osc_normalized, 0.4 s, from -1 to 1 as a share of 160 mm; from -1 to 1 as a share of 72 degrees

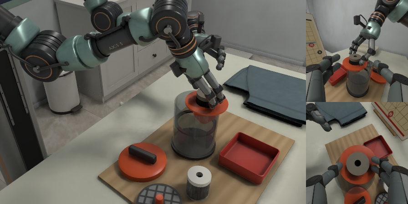R 663 -82 988, 33 33 -88, 70 -71 0, 68, tips 0 -43 146, 12 42 147, -12 42 147. L 634 17 1020, 29 -95 -10, -96 -29 2, 80, tips 0 49 146, 12 -48 147, -12 -48 147. Base. Camera 720 -687 1372, -25 78 -57, 95 30 0

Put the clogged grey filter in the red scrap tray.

[0.006, 0.009, -0.024, 0.000, 0.000, 0.000, 0.01, 0.000, 0.023, 0.000, 0.000, -0.027, 0.000, 0.000, -0.023, 0.001, -0.003, 0.000, 0.000, -0.005, -0.010, -0.003, -0.28, 0.000, 0.000, 0.000, 0.000, 0.000, 0.000, 0.000, 0.000, 0.000, 0.000, 0.000, 0.000]
